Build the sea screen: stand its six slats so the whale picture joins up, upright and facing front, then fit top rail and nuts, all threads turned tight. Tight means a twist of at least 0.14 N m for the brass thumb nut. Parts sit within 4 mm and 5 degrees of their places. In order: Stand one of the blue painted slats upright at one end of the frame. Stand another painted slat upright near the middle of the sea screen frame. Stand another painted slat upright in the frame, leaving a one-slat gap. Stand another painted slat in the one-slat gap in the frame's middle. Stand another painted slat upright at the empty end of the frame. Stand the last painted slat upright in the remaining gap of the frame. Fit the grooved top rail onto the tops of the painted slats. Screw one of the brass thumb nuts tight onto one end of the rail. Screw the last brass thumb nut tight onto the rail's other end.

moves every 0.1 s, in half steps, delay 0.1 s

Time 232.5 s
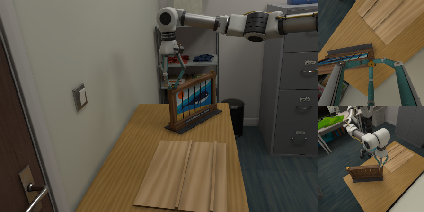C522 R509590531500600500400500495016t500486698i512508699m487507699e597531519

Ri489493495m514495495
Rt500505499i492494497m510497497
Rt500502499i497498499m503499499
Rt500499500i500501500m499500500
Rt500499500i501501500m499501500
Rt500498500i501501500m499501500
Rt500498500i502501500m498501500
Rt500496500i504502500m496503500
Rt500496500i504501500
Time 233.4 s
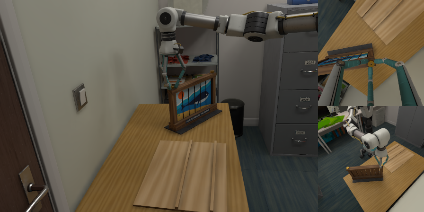C522 R509590531500600500400500495022t500483699i514510699m484507699e597531519

Rt500497500i504500500m498503500
Rt500498501
R503496497500492500500
R503496497500454500500
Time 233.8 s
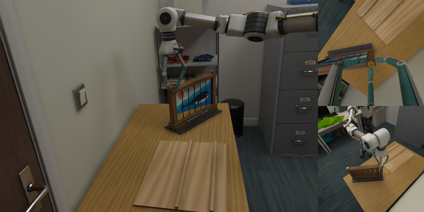C522 R509590531500600500400500495031t500479699i519511699m481510700e597531519

R503496497500410500500
R503496497500376500500
R503496499500360500500
R503496499500354500500
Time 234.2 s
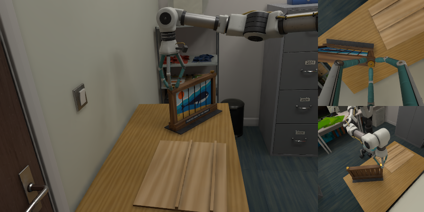C522 R509590530501600500409501459031t500478700i519511699m481511700e597530519

R503496497499352502500
R503496497499350502500
R503496497500350500500
R503496497500348500500e494504493
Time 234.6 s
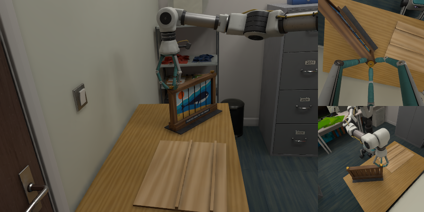C522 R509590531500600500466500406031t500478700i519511699m481511700e597529519

R501496496500348500500
R503498497500350500500
R503496499502350501500
R503496497501350503500
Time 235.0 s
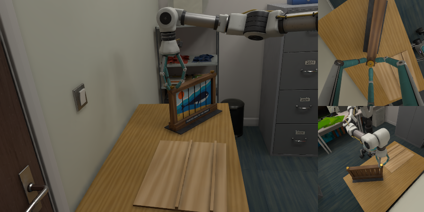C522 R509590530500600500546500411031t500478700i519511699m481511700e597530519

R503496497499350502500
R503496497500350500500
R503498497500350500500
R503496497500348500500
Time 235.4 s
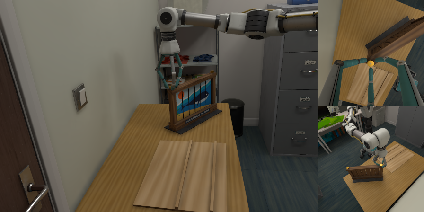C522 R509590530500600500596500473031t500478700i519511699m481511700e598529520

R503496497500348500500
R503496499500350500500
R503496499499350502500
R503496499499350502500
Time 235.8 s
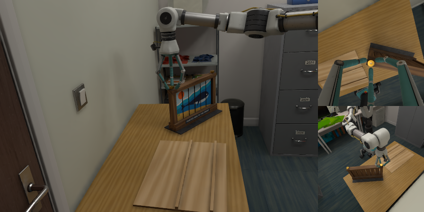C522 R509590530500600500585500553031t500478700i519511699m481511700e597528520

R503496497499350502500
R503496497502350501500
R503498497502350501500
R503496497500348500500
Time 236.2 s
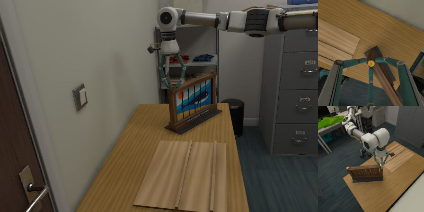C522 R509589530500600500519500598031t500478700i519511699m481511700e598527520

R503496497500348500500
R503496497500350500500
R503496497500358500500
R503496499500396500500
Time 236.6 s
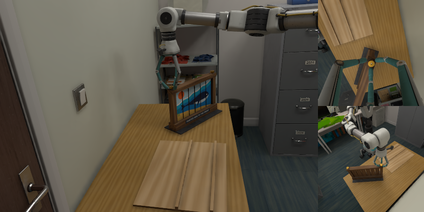C522 R509590530500600500441500581031t500478700i519511699m481511700e598526520

R503498499500438500500
hold
Rt500503500i498499500m503499500
Rt500509500i493496500m508496500
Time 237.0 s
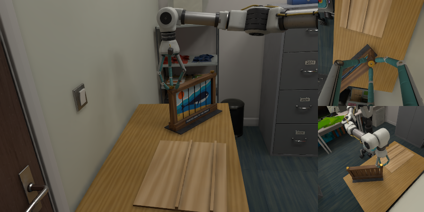C522 R509590531500600500412500547031t500478700i519511699m481511700e598526520

Rt500512500i490494500m511494500
Rt500506500i491495500m504497500
R503496497t500503499i497498499m503498499
Rt500508496i491495495m510494495
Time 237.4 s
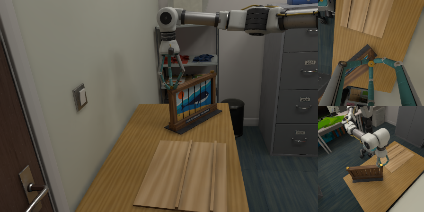C522 R509589530500600500411500545018t500486701i514508701m486508701e598526520

Rt500513495i485491493m517490493
Rt500514494i483489492m519489492
R503496497500508500500t500514495i483489493
R503496497500546500500
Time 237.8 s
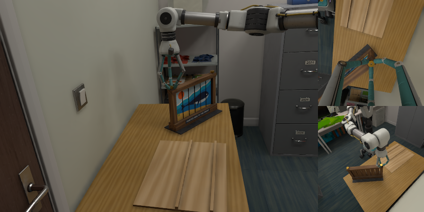C522 R509590531500600500411500546016t500487699i513508699m488508699e598526520

R503496497500590500500
R503496497500624500500
R503496497500642500500m516488492
R503496497500648500500
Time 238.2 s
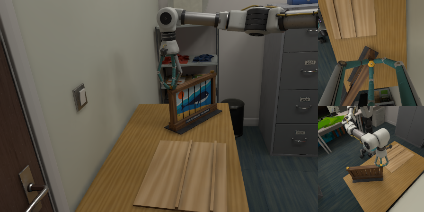C522 R509590530500600500441501581016t500487699i513508699m488508699e598526520

R503494497500650500500
R503494497500650500500
R503494497500650500500
R503496497500650500500
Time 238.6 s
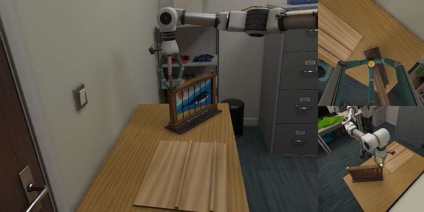C522 R509590530500600499519501598016t500487699i513508699m488508699e598527520

R503496497500650500500m515488493
R503496497500652500500
R505496498500652500500
R505496498501652498500
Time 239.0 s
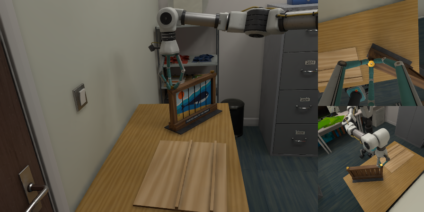C522 R508590530500600499585501553016t500487699i513508699m488508699e598527520

R505496498501650498500
R503496497500650500500
R503494497500650500500
R505494498500652500500
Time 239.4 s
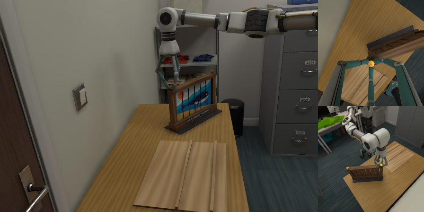C522 R508590530500600500597500474016t500486699i513507699m488507699e598528520

R503496497500652500500e493514491
R503496497500652500500
R503496497500650500500
R504496495500650500500
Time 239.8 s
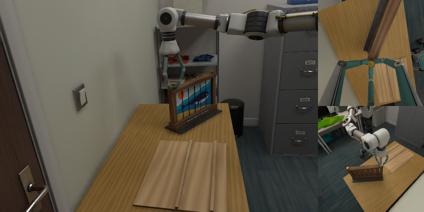C522 R508590531500600500546500411016t500486699i512508699m487507699e598529519

R503496497500650500500
R503494497500650500500
R503494497500650500500
R503496497500652500500
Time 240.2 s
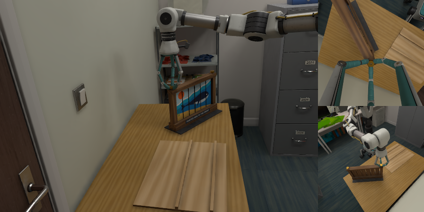C522 R508590531500600500466500406016t500486699i512508699m487507699e597531519

R503496497500652500500
R503496497500652500500
R503496497500644500500i485489493m516488493
R503496497500604500500
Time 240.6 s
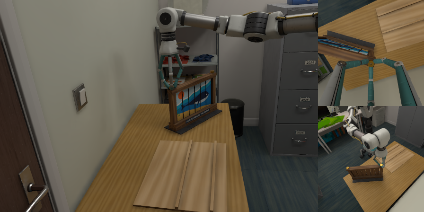C522 R508590531500600500408500461016t500486699i512508699m487507699e597531519

R505494498500560500500
hold
hold
hold
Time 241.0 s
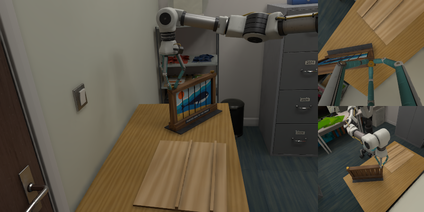C522 R508590531501600500400501495016t500486699i513508699m487507699e597532518

hold
Rt500511496i489491495m512491495
Rt500504499i496497499m504497499
Rt500499500i501500500m499500500
R503496497t500498500i501500500m499500500
Rt500498500i501501500m499500500
Rt500498500i501501500m499501500
Rt500494500i504502499m496502499
Ri504502500
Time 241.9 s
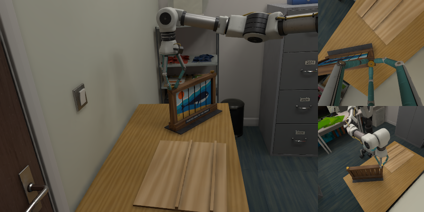C522 R509590531501600500400501496022t500484699i515509699m485509700e597532518

Ri503501500m497502500
hold
R503496497500494500500
R503496497500456500500
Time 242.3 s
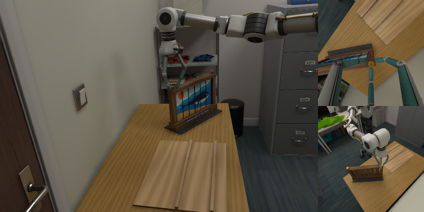C522 R509590531501600500400501496031t500478699i519511699m481511699e597532518

R503496497500410500500
R503496497499376502500
R503496497499360502500
R503496497500354500500
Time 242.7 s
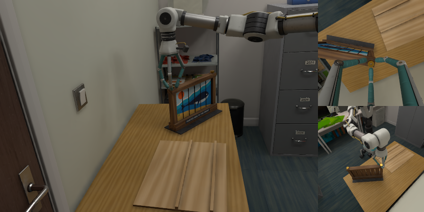C522 R509590530500600500413500451031t500478699i519511699m481511699e597531518

R503496497500350500500
R503496497500350500500
R503498499500350500500
R503496499500350500500
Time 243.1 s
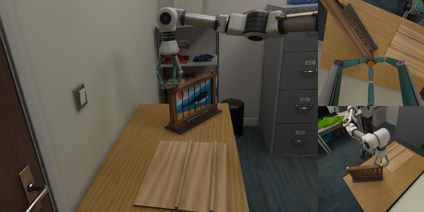C522 R509590530501600500475500403031t500478699i519511699m481511699e597530519

R503496499502350501500
R503496497501348503500
R503496497499348502500
R503498497500350500500
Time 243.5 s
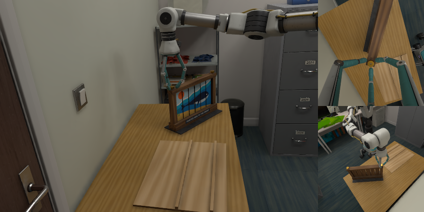C522 R509590531500600500554500416031t500478699i519511699m481511699e597529519

R503498497500350500500
R503498497500350500500
R503496497500350500500
R503494499500350500500
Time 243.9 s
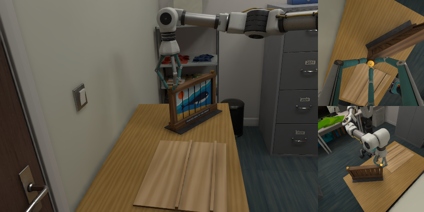C522 R509590530500600500599500483031t500478699i519511699m481511699e598528520

R503496497500350500500
R503496497499348502500
R503496497499348502500
R503496499499350502500
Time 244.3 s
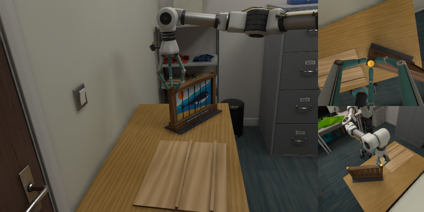C522 R509590530500600500580500561031t500478699i519511699m481511699e598527520

R503496499500350500500
R503496497500350500500
R503496497500350500500
R503496497500350500500
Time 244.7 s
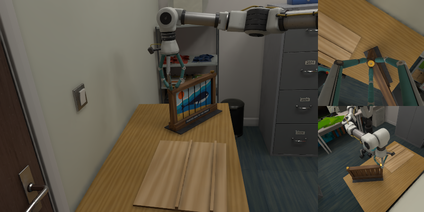C522 R509590530500600500510500600031t500478699i519511699m481511699e598527520

R503496499500350500500
R503498497500348500500
R503498497499356502500
R503498497499394502500
